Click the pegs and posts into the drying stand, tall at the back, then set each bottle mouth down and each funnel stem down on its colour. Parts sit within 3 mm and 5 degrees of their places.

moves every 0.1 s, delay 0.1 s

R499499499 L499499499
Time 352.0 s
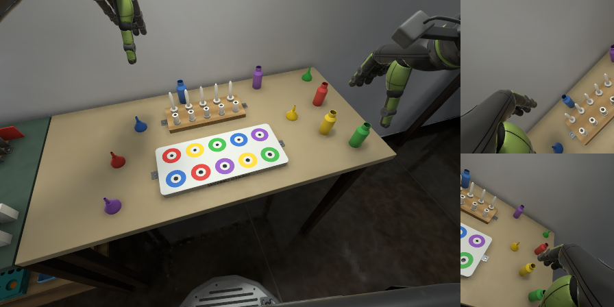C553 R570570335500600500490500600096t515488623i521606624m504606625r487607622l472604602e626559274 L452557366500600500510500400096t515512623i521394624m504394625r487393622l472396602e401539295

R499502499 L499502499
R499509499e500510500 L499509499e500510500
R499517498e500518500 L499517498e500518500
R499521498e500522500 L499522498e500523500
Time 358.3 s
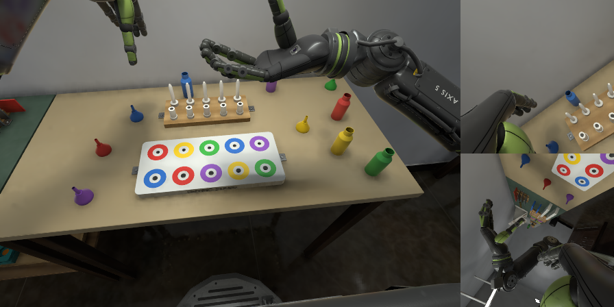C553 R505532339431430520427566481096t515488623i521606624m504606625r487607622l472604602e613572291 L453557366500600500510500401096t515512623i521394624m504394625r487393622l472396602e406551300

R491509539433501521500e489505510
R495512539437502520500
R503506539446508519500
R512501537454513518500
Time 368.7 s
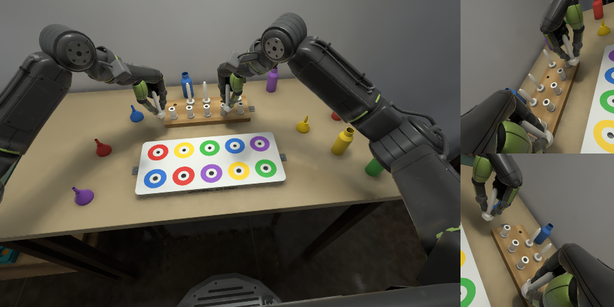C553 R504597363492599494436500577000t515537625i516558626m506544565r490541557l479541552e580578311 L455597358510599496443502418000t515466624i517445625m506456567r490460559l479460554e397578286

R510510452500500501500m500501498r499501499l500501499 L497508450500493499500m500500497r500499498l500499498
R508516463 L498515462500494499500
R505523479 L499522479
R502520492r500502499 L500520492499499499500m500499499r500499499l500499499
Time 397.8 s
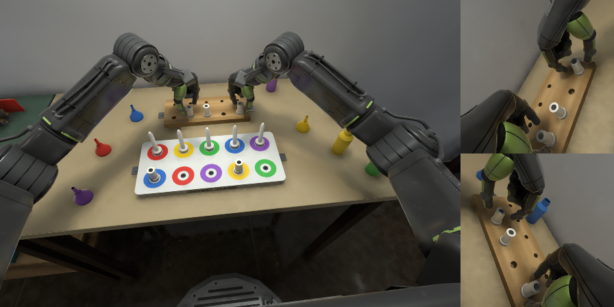C553 R513611378503600499435503576020t515522624i515571626m507543574r490540566l479539559e580580310 L471608374499600499452499412021t515478624i515428625m506456574r490460566l479461560e413579297

hold
L500499499
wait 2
L499499499
L498499499
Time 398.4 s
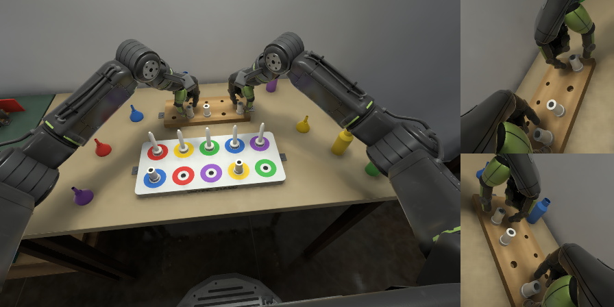C553 R513611378503600499435502576020t515522624i515571626m507543574r490540566l479539559e580580310 L471609374499600500452499412021t515478624i515428625m506456574r490460566l479461560e413580297

hold
hold
hold
R500503499t500505500i500494500 L501502498t500496500i500504500
R500506499 L501506498
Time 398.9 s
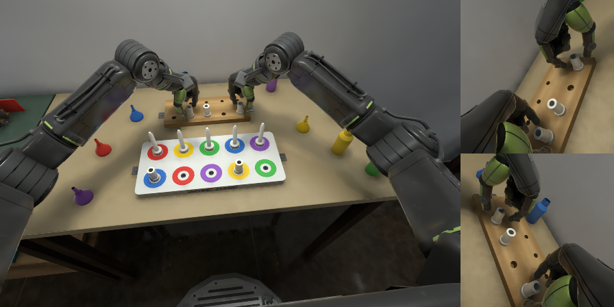C553 R513611378503600499435502576020t515522624i515571626m507543574r490540566l479539559e580580310 L471609374499600500452499412020t515478624i515428625m506456574r490460566l479461560e413580296

R500506499t500505500i500493500 L500506498
R500503499t500504500i500493500 L500503499t500497500i500504500
Rt500504500i500493500 Li500504500
Rt500504500i501493500 Lt500497500i500504500
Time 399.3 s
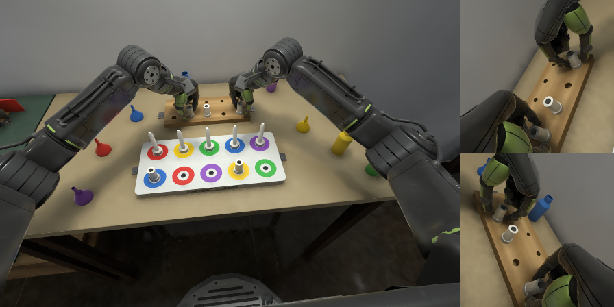C553 R513613378503600499435503576010t515528624i515563626m507543574r490540566l479539559e580581310 L471612374499600500452499412014t515473624i515433625m506456574r490460566l479461560e413581296

R500499499t500504500i501493500 Lt500497500i500504500
Rt500502500i501495499 Lt500497500i500504500
Rt500506498i501492497m500500499r500500499l500500499 Lt500497500i500504500
R500498498t501510497i502488495m500500497r500500497l500500497 L500497499t500497500i500504500
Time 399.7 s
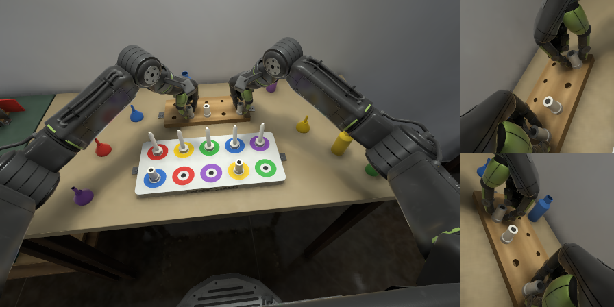C553 R513613378503600499435502576007t515530625i516559627m507543574r490540566l479539559e580581310 L471612374499600500452499412008t515470624i515438625m506456574r490460566l479461560e413581296

R500489498i502489496 L500488499t500497500i501504500
R501476498t501511497i502488496m500500497r500500497 L500477499t500499500i500501500
R501462498m500500497r500500497l501501498 L500463498t501496499i501505498m500500498r500500499l500500499
R501453497m500500497l501501498e499475509 L500454496t501491497i501509496m500500497r500500497l501500497
